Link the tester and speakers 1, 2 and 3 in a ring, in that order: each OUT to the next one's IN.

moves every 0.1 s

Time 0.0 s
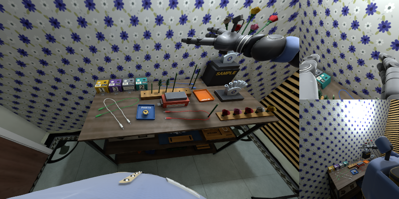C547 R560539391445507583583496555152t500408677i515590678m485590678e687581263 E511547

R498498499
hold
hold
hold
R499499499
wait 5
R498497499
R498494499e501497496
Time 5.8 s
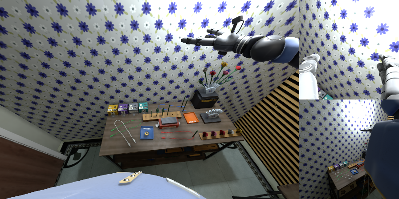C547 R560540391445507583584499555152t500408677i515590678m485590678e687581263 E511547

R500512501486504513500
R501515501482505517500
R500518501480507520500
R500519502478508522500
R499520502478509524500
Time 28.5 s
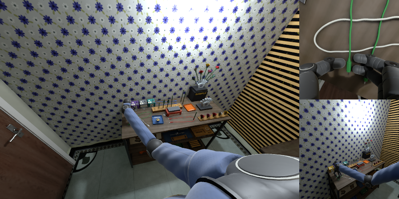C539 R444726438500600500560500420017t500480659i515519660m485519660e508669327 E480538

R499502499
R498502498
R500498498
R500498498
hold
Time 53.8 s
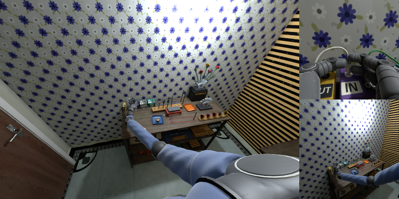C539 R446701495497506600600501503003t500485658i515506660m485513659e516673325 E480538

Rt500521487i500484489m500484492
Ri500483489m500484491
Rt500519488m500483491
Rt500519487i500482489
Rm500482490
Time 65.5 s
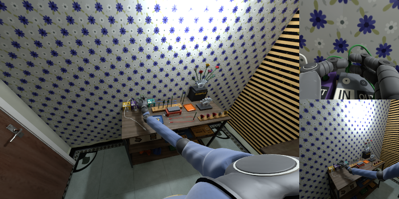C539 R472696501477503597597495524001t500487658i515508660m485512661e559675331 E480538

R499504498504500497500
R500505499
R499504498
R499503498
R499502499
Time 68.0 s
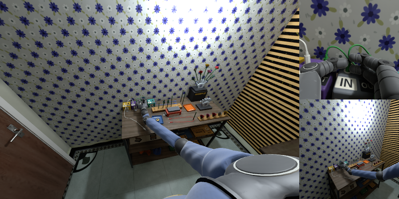C539 R472703501477506597597492524000t500487659i515508660m485511661e556675332 E480538

R500515497
R499500500500500500500
R500499498499500499500
R500500498
R500500498500500500500
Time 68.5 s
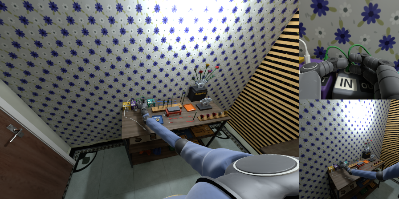C539 R472703500477506597597492524000t500487659i515508660m485511661e557675331 E480538

hold
hold
R500500497m500479487
R500499497499500499500t500520485i500484490m500482489
Rt500509493i500495495m500493494
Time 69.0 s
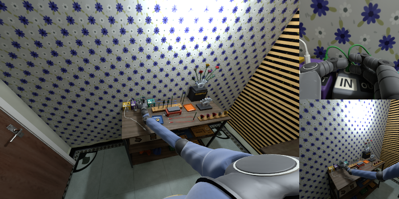C539 R472703500477507597597492524000t500487659i515508660m485511661e557675330 E480538

R500498497t500497499i500508499m500504498
Rt500493500i500511500m500508499
R501497494t500492500i500511500m500508499
R502496490i500507501m500508501
R503495482t500498499i500502500m500505500
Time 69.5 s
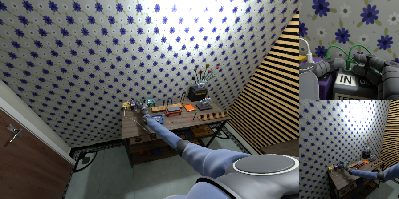C539 R473703497477507597597491524019t500479659i515520660m485520660e559676328 E480538

R505494473499501499500e516507486
R509494463496502497500t500501500m500500501e524509481
R512492455493503494500m500498500e528510477
R513494448488503491500e530509476
R514494446485503488500e529506480
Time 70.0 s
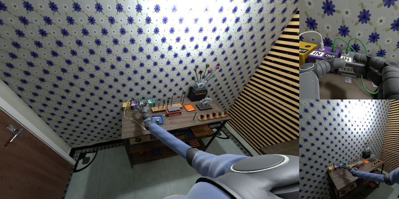C539 R479701474483524596596484521018t500479659i515519660m485520660e573682316 E480538

R513497445482502486500m500499500e526503485
R511501444479500485500e522500490
R509504444477498484500e519499493
R507506445477495484500e512500493
R506507445476493485500e499508483
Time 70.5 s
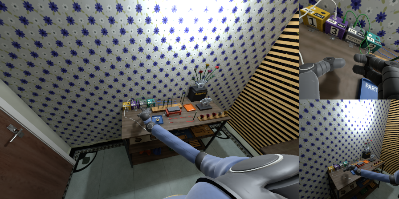C539 R484704444491562578588468535018t500479659i515519660m485519660e586682310 E480538

R506506445475492486500e479520468
R507503449476491489500e457528456
R507502452478492491500e441529452
R509503455477493492500e432524458
R505506456475493493500e434516471
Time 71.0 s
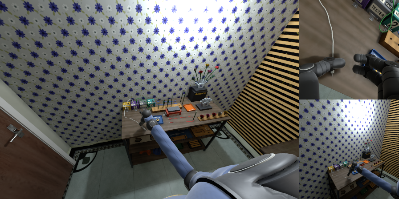C539 R489707419494588548576473559017t500479659i515519660m485519660e565694289 E480538

R506507461476494494500
R504510469477496495500
R503510478479498496500
R501508487484499497500
R500506493489500497500
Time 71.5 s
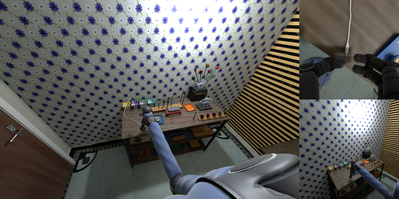C539 R492713403498599510570494571017t500479659i515519660m485519660e543696285 E480538

R499502497
R499500498498500499500
hold
hold
R494505503499501500500
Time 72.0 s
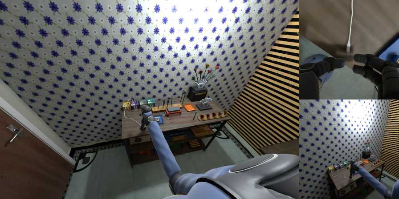C539 R492714403500600507570495571017t500479659i515519660m485519660e542695287 E480538

R490511508498501500500
R487516511497502500500
R486517511497502500500
R488516509497502500500
R491514507
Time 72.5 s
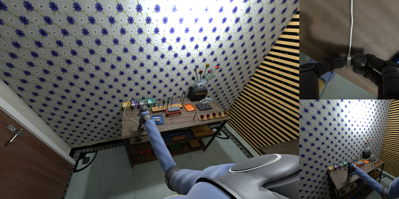C539 R485723409500600500573500569017t500479659i515519660m485519660e536693292 E480538

R495511503
R498507499500500500500
R499503498
R499500499
hold
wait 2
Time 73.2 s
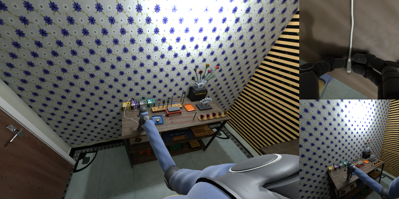C539 R484727409500600500573500569017t500479659i515519660m485519660e536693293 E480538

R500500499
hold
R499500499
R499500499t500505500i500495500m500495500
hold
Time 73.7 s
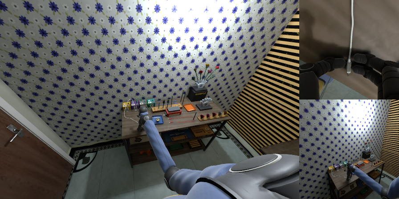C539 R484727409500600500573500569016t500480659i515518660m485518660e535693293 E480538

Ri500495500m500495500
Rt500503500i500495500m500495500
Rt500503500i500495500m500495500
R500500498t500498500i500495500m500501500
Ri500495500
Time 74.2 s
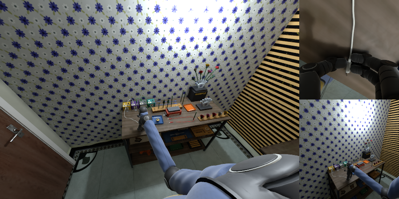C539 R484727409500600500573500569006t500484659i515512661m485513660e536693293 E480538

Ri500494500
R499500499i500495500
Ri500495500
Rt500502500i500499500m500499500
Rt500505498i500498498m500497499
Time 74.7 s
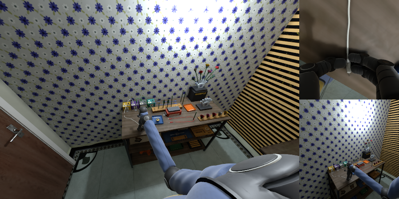C539 R484727410500600500573500569007t500482659i515507661m485515660e536693293 E480538

Rt500508497i500496497m500495498
Rt500509496i500494497m500493497
Ri500494497
hold
hold
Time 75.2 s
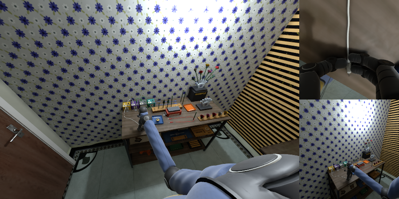C539 R484727409500600500573500569004t500485658i515507660m485514660e536693293 E480538

R500496499503500501500t500513493i500489494m500489495
R500491501506501502500t500520487i500483490m500483491
R501485507510503503500t500518489i500485491m500485492
R502480515515505505500t500516490i500486492m500486493
R504476527520508506500
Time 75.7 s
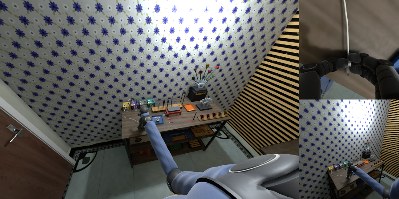C539 R485722414495599515576494565001t500486658i515506660m485512660e540694289 E480538

R506474537524510507500t500517489i500484490m500485492
R507475545526512508500t500519487i500482489m500484491
R507477550526514509500t500522485i500481487m500482489
R508479553525515508500t500523484i500480487m500481489
R508481554525515508500
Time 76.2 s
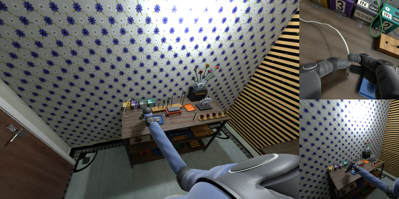C539 R488709440492581558590481539000t500487659i515506661m485512660e557693295 E480538

R509483555524516508500m500480488e523489526
R509485554523516507500
R511486555523516507500
R513488554522516507500e483491524
R515489554523516506500e477489526
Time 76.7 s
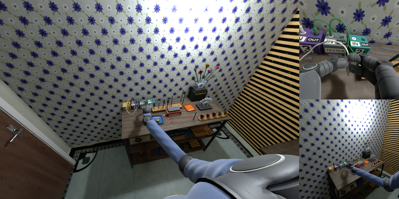C539 R495701471505551586599486503000t500487659i515506661m485512660e559688308 E480538

R516488555524516505500e471487529
R518489554524515504500e468484532
R520489552523513503500e467480536
R519491544519510502500e471479534
R518493534514507501500e478480530
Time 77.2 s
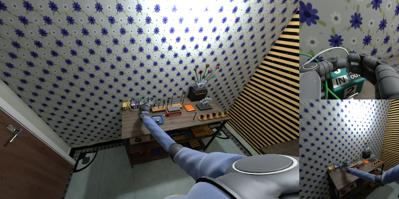C539 R506696500525514596597498475000t500487659i515505661m485512660e544679325 E480538

R515495523508504500500
R511496515
R506497507501500500500t500522484m500481488
Rt500519487i500483489m500484490
Rt500517489i500485491m500485492
